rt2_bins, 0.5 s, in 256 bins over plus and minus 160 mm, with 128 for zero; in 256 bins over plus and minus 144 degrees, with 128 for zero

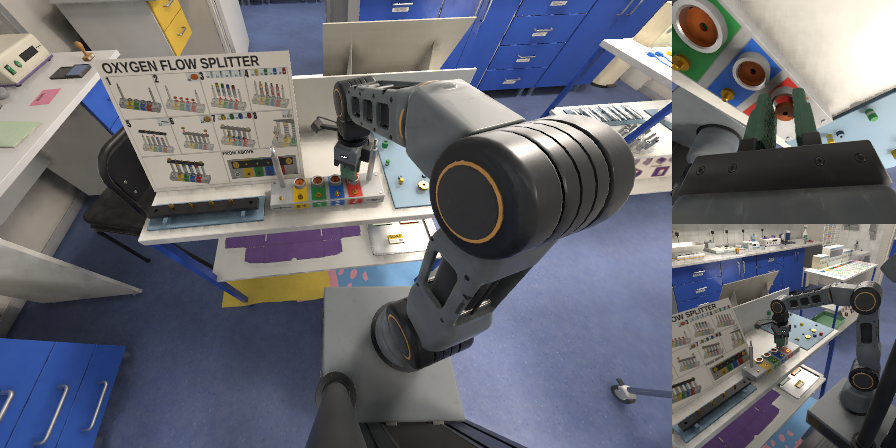R 432 123 64, 0 0 -100, 91 -41 0, 21. Base. Camera 8 166 495, 52 -1 -86, -1 -100 0

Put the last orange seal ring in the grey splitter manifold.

0 128 128 122 128 128 128 209 128 128 128
